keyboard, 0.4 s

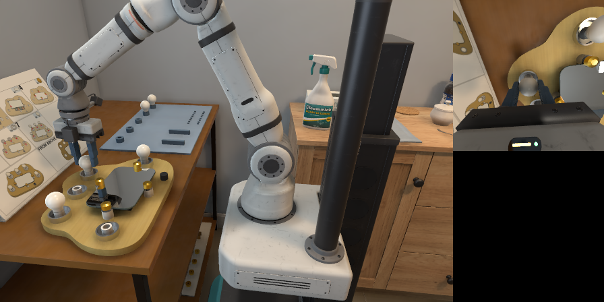R -386 411 732, -1 100 0, 98 1 -19, 38. Base. Camera 1261, 0 46 89, 100 0 0

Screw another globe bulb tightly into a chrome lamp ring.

> r1 z12
